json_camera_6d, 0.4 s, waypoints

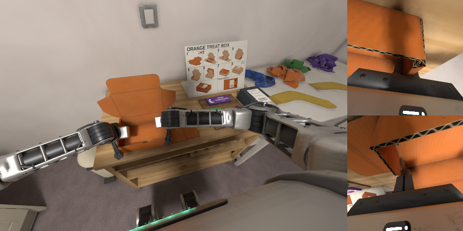R -33 31 590, -11 9 99, -98 15 -12, 2. L -249 94 566, -11 18 98, -98 16 -14, 10. Base. Head -15 50. Camera 517, 0 -65 -76
{"right": {"position": [-0.033, 0.031, 0.590], "rotation": [0.156, 0.985, -0.071, -0.981, 0.147, -0.123], "gripper": 0.002}, "left": {"position": [-0.249, 0.094, 0.566], "rotation": [0.180, 0.971, -0.156, -0.978, 0.159, -0.136], "gripper": 0.010}, "base": [0.000, 0.000, 0.000], "head": [-0.263, 0.872]}

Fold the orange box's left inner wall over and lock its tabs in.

{"right": {"position": [-0.032, 0.041, 0.600], "rotation": [0.167, 0.979, -0.116, -0.981, 0.153, -0.123], "gripper": 0.000}, "left": {"position": [-0.250, 0.107, 0.581], "rotation": [0.177, 0.971, -0.163, -0.979, 0.156, -0.134], "gripper": 0.008}, "base": [0.000, 0.000, 0.000], "head": [-0.263, 0.872]}
